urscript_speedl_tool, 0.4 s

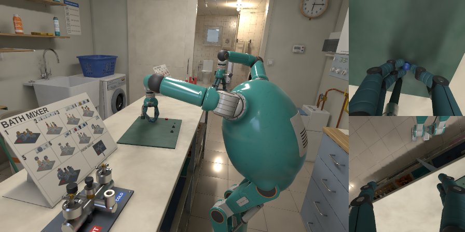R 320 300 1439, 1 100 1, -65 1 -76, 126, tips 0 -75 146, 12 74 147, -12 74 147. L -123 475 1297, 7 100 -1, -100 7 3, 7, tips 0 14 145, 12 -13 147, -12 -8 146. Base. Camera 501, 1 33 95, 100 -5 0

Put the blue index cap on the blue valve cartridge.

speedl(in_tool([0.000, 0.000, 0.000, 0.00, 0.00, 0.00]), a=5) # right
rq_move(0) # right
set_thumb([0.000, 0.000, 0.000]) # right
set_index([0.000, 0.000, 0.000]) # right
set_middle([0.000, 0.000, 0.000]) # right
speedl(in_tool([0.001, -0.006, -0.076, 0.00, 0.00, 0.00]), a=5) # left
rq_move(255) # left
set_thumb([0.000, -0.005, -0.003]) # left
set_index([0.000, 0.007, -0.004]) # left
set_middle([0.000, 0.002, 0.000]) # left
set_base([0.000, 0.000, 0.000])
